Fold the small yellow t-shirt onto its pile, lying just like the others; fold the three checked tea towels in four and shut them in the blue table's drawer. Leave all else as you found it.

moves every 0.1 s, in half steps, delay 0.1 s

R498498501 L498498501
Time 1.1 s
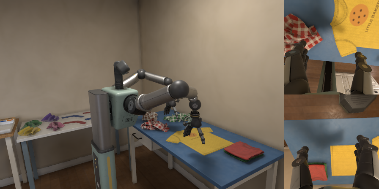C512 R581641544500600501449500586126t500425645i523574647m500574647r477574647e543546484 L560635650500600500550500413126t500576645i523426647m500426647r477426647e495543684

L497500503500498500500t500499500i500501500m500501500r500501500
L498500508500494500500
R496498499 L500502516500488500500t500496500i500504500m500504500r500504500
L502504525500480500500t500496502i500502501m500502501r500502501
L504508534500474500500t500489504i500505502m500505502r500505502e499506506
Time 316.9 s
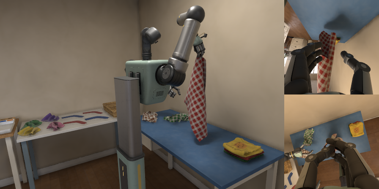C512 R609505611536591521523513403000t500499642i523495642m500515649r477500643e574451521 L576595676540567437585500553050t500534645i523467647m500467647r477467647e473522701

R499498496514534509500e498500501 L487514487502498500500
R499498494512534509500e487496503 L487514487
R497498495513534507500 L487514487500496500500
R497498495515534508500i500499499 L487512487
R499498496515534508500 L488514489500498500500
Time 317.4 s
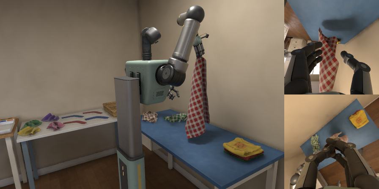C512 R608505611535591521490526404000t500499642i523495642m500515649r477499643e574451521 L573599674541567438583500556050t500534645i523467647m500467647r477467647e470524701

R501500496515534508500e501500504 L489514487500498500500
R501500496513534507500e489496504 L489514487
R497498495513534507500t500515491 L489512487500498500500
R495496495515534508500 L487512487500496500500
R499498496515534508500 L489512487
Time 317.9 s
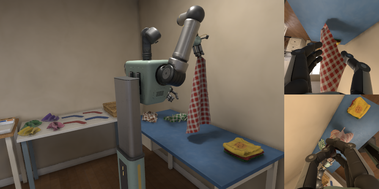C512 R608505611536591521455537418000t500499641i523494641m500515649r477497642e574451521 L570604671543567439582500558050t500534645i523467647m500467647r477467647e466526701

R501500496512534509500 L489514487
R501500496512534509500e497500505 L491512488502498499500
R499498496513534507500e485494501 L491512488
R497496495515534508500 L487512487500498500500
R495498495515534508500 L487512487500498500500
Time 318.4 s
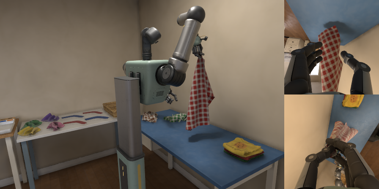C512 R609505612535591521432540439000t500499641i523494641m500515649r477497642e574451521 L568607669544567440581499559050t500534645i523467647m500467647r477467647e463528700

R499498494515534508500 L489512487500496500500
R501500496513534507500e501502506 L489512485
R501500496513534507500e487496503 L491512488500498500500
R499498498513534507500 L489512487500498500500
R497496495515532508500r500499500 L487512485500498500500
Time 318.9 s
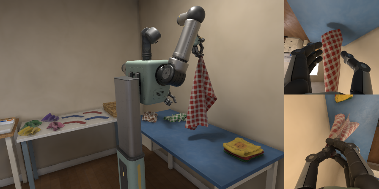C512 R609505611536591521414541470000t500500641i523494641m500515649r477496641e574451521 L565611666546567441579500561050t500534645i523467647m500467647r477467647e461530700

R497498495515534508500e505502503 L489512485500498500500
R499500494512534509500 L491512486500498500500
R499498496512534509500e497498505 L491512486500498500500
R499498498515532508500e492496500 L489512487500498500500
R499498496515534508500 L489510485500498500500
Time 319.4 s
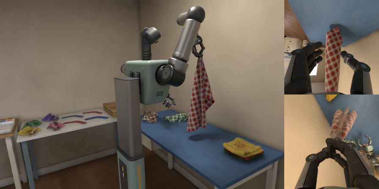C512 R609505612535591521406535503000t500500641i523494641m500515649r477495641e574451521 L562615663546567442578500562050t500534645i523467647m500467647r477467647e459531699

R499498494515534508500t500514491 L489510485500496500500
R499498496513534507500 L491510486
R499500496513534507500 L491512486502498500500
R499500498515534508500e497500503 L491512486
R499498496513530507500e488496499 L491510488500498500500e492514498
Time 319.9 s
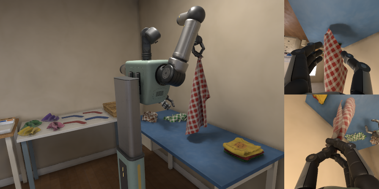C512 R608505612535591521411526537000t500500641i523494641m500515649r477495641e575451521 L560618660548567443577500564050t500534645i523467647m500467647r477467647e457533699

R497496493511526507500 L491508488
R497498495507518504500 L492504490500498500500
R499498496505512503500 L497502493
hold
hold
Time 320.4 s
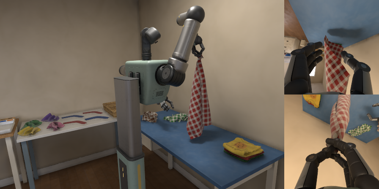C512 R608505611535591521418519555000t500501641i523494641m500515649r477495641e574451521 L558620658548567444576500565050t500534645i523467647m500467647r477467647e455534698

hold
hold
hold
hold
hold
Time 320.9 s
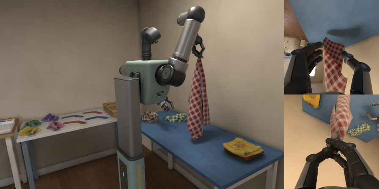C512 R608505611535591521418519554000t500501641i523494641m500515649r477495641e574451521 L558620658548567444576500565050t500534645i523467647m500467647r477467647e455534698

hold
hold
hold
hold
hold
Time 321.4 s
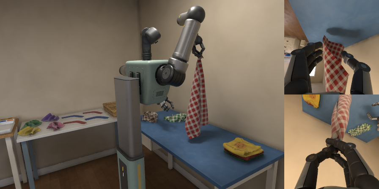C512 R609505611535591521418519554000t500501641i523494641m500515649r477495641e574451521 L559620658548567444576500565050t500534645i523467647m500467647r477467647e455534698

hold
hold
hold
hold
hold
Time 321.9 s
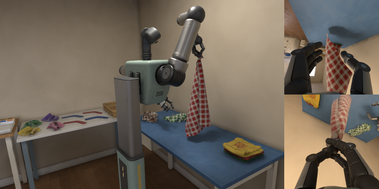C512 R608505611535591521418519554000t500501641i523494641m500516649r477495641e574451521 L558620658548567444576500565050t500534645i523467647m500467647r477467647e455534698

hold
hold
hold
hold
hold
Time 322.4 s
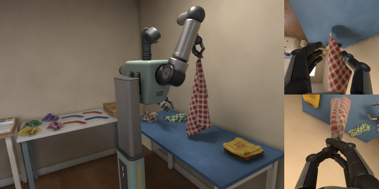C512 R608505611535591521418519554000t500501641i523494641m500516649r477495641e574451521 L558620658548567444576500565050t500534645i523467647m500467647r477467647e455534698

hold
hold
hold
hold
hold
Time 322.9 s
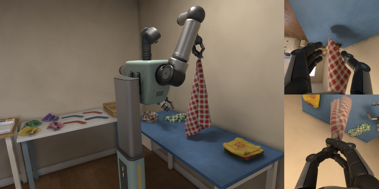C512 R608505611535591521418519554000t500501641i523494641m500516649r477495641e574451521 L558620658548567444576500565050t500534645i523467647m500467647r477467647e455534698

hold
hold
hold
hold
hold
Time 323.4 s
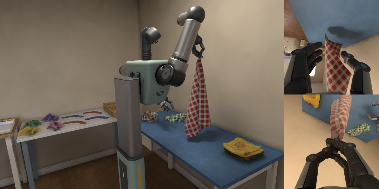C512 R608505611535591521418519554000t500501641i523494641m500516649r477495641e574451521 L558620658548567444576500565050t500534645i523467647m500467647r477467647e455534698

hold
hold
hold
hold
hold
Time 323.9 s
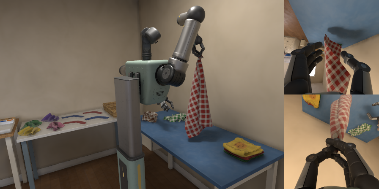C512 R608505611535591521418519554000t500501641i523494641m500516649r477495641e574451521 L558620658548567444576500565050t500534645i523467647m500467647r477467647e455534698

hold
hold
hold
hold
hold
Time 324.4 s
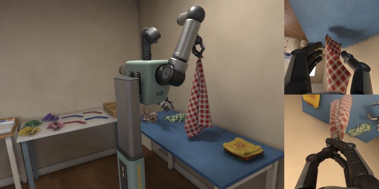C512 R608505611535591521418519554000t500501641i523494641m500516649r477495641e574451521 L558620658548567444576500565050t500534645i523467647m500467647r477467647e455534698

hold
hold
hold
hold
hold
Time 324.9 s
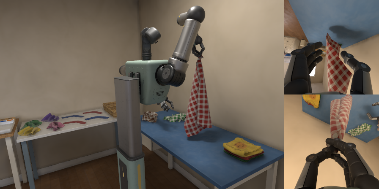C512 R608505611535591521418519554000t500501641i523494641m500516649r477495641e574451521 L558620658548567444576500565050t500534645i523467647m500467647r477467647e455534698

hold
hold
hold
hold
hold
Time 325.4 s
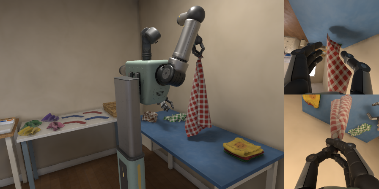C512 R608505611535591521418519554000t500501641i523494641m500516649r477495641e574451521 L558620658548567444576500565050t500534645i523467647m500467647r477467647e455534698

hold
hold
hold
hold
hold
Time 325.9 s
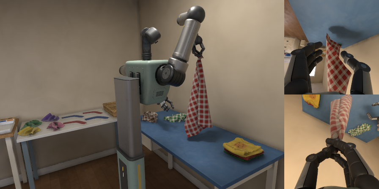C512 R608505611535591521418519554000t500501641i523494641m500516649r477495641e574451521 L558620658548567444576500565050t500534645i523467647m500467647r477467647e455534698

hold
hold
hold
hold
hold
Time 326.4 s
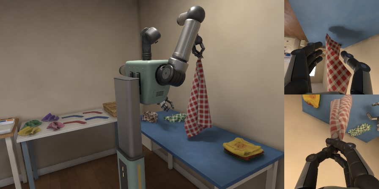C512 R608505611535591521418519554000t500501641i523494641m500516649r477495641e574451521 L558620658548567444576500565050t500534645i523467647m500467647r477467647e455534698

hold
hold
hold
hold
hold
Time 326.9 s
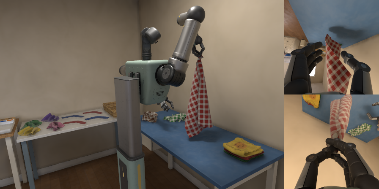C512 R608505611535591521418519554000t500501641i523494641m500516649r477495641e574451521 L558620658548567444576500565050t500534645i523467647m500467647r477467647e455534698

hold
hold
hold
hold
hold
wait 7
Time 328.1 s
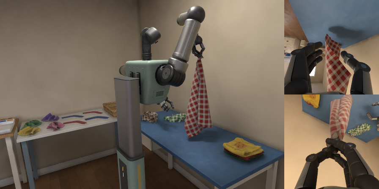C512 R608505611535591521418519554000t500501641i523494641m500516649r477495641e574451521 L558620658548567444576500565050t500534645i523467647m500467647r477467647e455534698

hold
hold
hold
hold
hold
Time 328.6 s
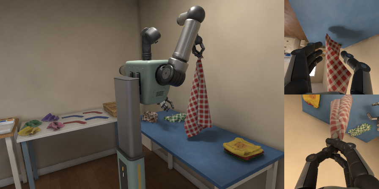C512 R608505611535591521418519554000t500501641i523494641m500516649r477495641e574451521 L558620658548567444576500565050t500534645i523467647m500467647r477467647e455534698

hold
hold
hold
hold
hold
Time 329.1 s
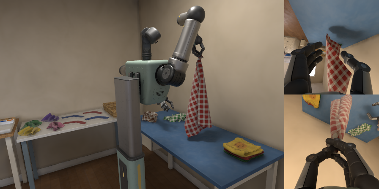C512 R608505611535591521418519554000t500501641i523494641m500516649r477495641e574451521 L558620658548567444576500565050t500534645i523467647m500467647r477467647e455534698

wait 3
R499500494498498500500 L498498500
R500500492497492497500 L498498501
R503498488495486497500 L498498508
R504498484493480496500 L499498514500502500500
R504498482491474494500e493496488 L498496518
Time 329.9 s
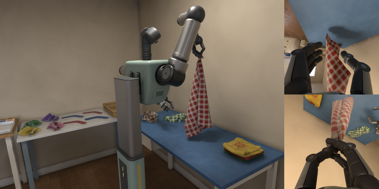C512 R609505610535591521414523545000t500501641i523494641m500516649r477495641e574451520 L558620661548567443576500565050t500534645i523467647m500467647r477467647e455534698

R505498481489470493500 L497496520500504500500
R503498480487470493500m500477491 L495498519
R505498481487470493500 L495500519500502500500
R504498482489468493500 L495500519500502498500
R504498482489468493500 L496498518
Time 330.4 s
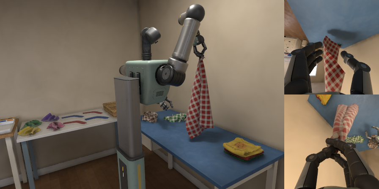C512 R611505606535591521407532516000t500501641i523494641m500516649r477495641e573450516 L557620667547566442578500563050t500534645i523467647m500467647r477467647e456534698

R505500481487470493500 L496498518502502500500
R505498481488470491500 L495498519502504500500
R504498482489470493500 L495498519
R505498481489470493500e512504491 L496498518500502500500
R505500481489470493500 L496498518500502500500
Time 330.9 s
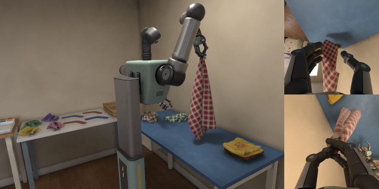C512 R612505602535591521410539482000t500501641i523494641m500516649r477495641e573450512 L556620673546567441579499561050t500534645i523467647m500467647r477467647e456534698

R504500482487468493500 L496498516500504500500
R504498482487468493500 L496498516
R502498482489470493500 L494498515500502500500
R502498482489470493500e506504491 L492498517500502500500
R502498482487470493500e514506495 L494498515500504500500
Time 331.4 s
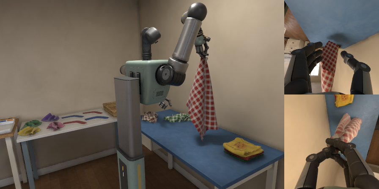C512 R613505598535591521420541456000t500501641i523494641m500516649r477495641e573451508 L555620678544566440581500559050t500534645i523467647m500467647r477467647e457533699

R504498482487470493500 L494498515
R506500483489470493500 L495498513502502500500
R504500482489468493500 L493500513502502500500
R503500480487468493500 L493500513500504500500
R502500482487470493500e508504494 L493502513
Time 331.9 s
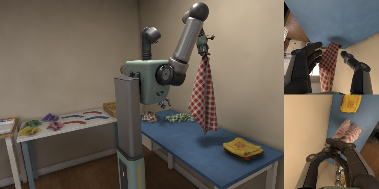C512 R615505595535591521440539430000t500501641i523494641m500516649r477495641e573451505 L554621682543567439582499557050t500534645i523467647m500467647r477467647e459533699

R504502484489470495500e517508496 L495502513500502500500
R504504484489470495500e514506495 L495502513500502500500
R504504482489470493500e504502493 L495502513500504500500
R504504482487468493500e498500491 L495502513
R502504482487468495500 L493502511502502500500
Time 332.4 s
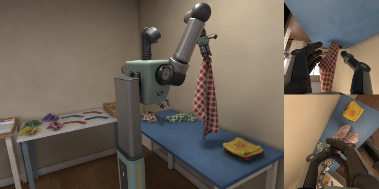C512 R616507591534592521465533412000t500502640i523494641m500516649r477495641e575452502 L553622687541566438584500555050t500534645i523467647m500467647r477467647e461533700

R500504484489470495500 L491504510502502500500
R502504484489470493500e510506494 L493506511500502500500
R504506484487470493500e517510496 L493506511500504500500
R506508483487470495500 L495506511
R504506484489468495500 L495504511500502500500
